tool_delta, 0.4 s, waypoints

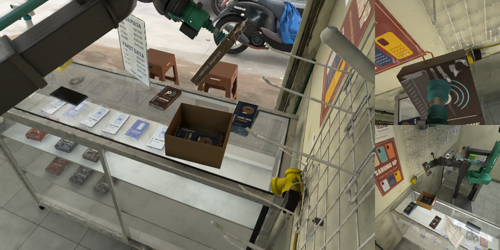R 81 246 519, 83 47 -31, -43 17 -89, 0. Camera 1607, 1 68 73, 100 -2 0

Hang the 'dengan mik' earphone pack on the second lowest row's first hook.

R522506539497505498500
